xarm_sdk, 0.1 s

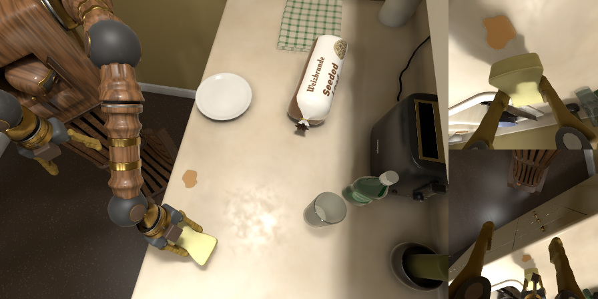R 364 21 205, 0 0 -100, 0 100 0, 100. L 664 150 79, 41 22 -89, -46 89 0, 49. Camera 767 251 730, -37 15 -92, 53 84 -8
right.set_servo_cartesian([364.2, 21.0, 204.6, -179.8, -0.1, -179.9])
right.set_gripper_position(850)
left.set_servo_cartesian([663.6, 149.9, 78.8, 179.8, 27.6, -152.6])
left.set_gripper_position(414)

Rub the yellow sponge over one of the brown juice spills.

right.set_servo_cartesian([364.2, 21.0, 204.5, -179.9, -0.1, -179.9])
left.set_servo_cartesian([660.4, 79.3, 70.9, 179.7, 27.5, -150.6])
left.set_gripper_position(389)
